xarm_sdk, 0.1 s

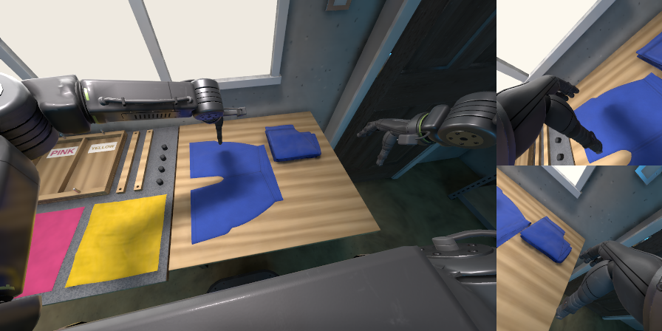R 378 -406 241, 3 6 -100, 100 -8 2, 81, tips 13 -10 103, 18 89 104, 3 90 105, -11 90 102, -24 88 86. L 568 -6 202, 0 0 -100, -100 0 0, 81, tips 13 10 103, 18 -89 104, 3 -90 105, -11 -90 102, -24 -88 86. Base. Head -11 54. Camera 125 -15 606, 57 -12 -81, -20 -98 0
right.set_servo_cartesian([378.0, -405.6, 240.7, 178.6, -3.4, 85.5])
right.set_gripper_position(850)
right.move_thumb(12.5, -10.4, 103.3)
right.move_index(17.7, 89.0, 104.3)
right.move_middle(3.3, 89.6, 105.3)
right.move_ring(-10.5, 89.9, 102.2)
right.move_little(-23.7, 87.8, 85.8)
left.set_servo_cartesian([568.4, -6.0, 201.6, 179.8, 0.1, -90.0])
left.set_gripper_position(850)
left.move_thumb(12.6, 10.3, 103.3)
left.move_index(17.7, -89.1, 104.2)
left.move_middle(3.3, -89.6, 105.2)
left.move_ring(-10.5, -90.1, 102.1)
left.move_little(-23.7, -87.9, 85.7)
base.move(0.0, 0.0, 0.0)
head.move(-11.4, 54.0)

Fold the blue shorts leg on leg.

right.set_servo_cartesian([389.3, -417.1, 210.0, 178.3, -9.9, 79.0])
left.set_servo_cartesian([568.4, -6.3, 201.4, 179.8, 0.1, -90.0])
base.move(-0.2, 0.1, 0.0)
